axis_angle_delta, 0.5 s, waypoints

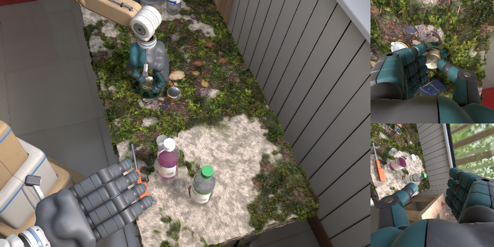R 579 -2 365, 32 88 -34, 47 16 87, 79, tips 0 -54 181, 43 51 184, 14 51 184, -14 51 184, -43 51 184. L 352 496 66, 0 1 -100, -89 -45 0, 26, tips 0 26 179, 43 -25 183, 14 -25 183, -14 -25 183, -43 -25 183. Camera 781 -204 1094, -19 49 -85, 89 45 7

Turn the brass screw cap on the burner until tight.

right position: 0.1 0.0 0.0; gripper: 8.0; thumb: 0.0 -0.1 0.0; index: 0.0 0.0 0.0; middle: 0.0 0.1 0.0; ring: 0.0 0.0 0.0; little: 0.0 0.0 0.0
left position: -0.1 0.0 0.3; rotation: -0.01 0.01 1.00 14.4; gripper: 2.9; thumb: 0.0 0.2 0.1; index: 0.0 -0.1 0.0; middle: 0.0 -0.1 0.0; ring: 0.0 -0.1 0.0; little: 0.0 -0.1 0.0
